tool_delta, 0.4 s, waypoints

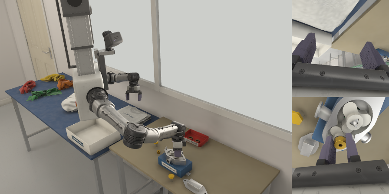R 129 1053 1339, 0 100 0, 7 0 100, 24. L -154 983 1947, -5 94 -34, 92 -9 -39, 94. Base. Camera 1173, -3 45 89, 100 6 0

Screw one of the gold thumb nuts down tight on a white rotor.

R500500500500500614489 L500500500 B500500500
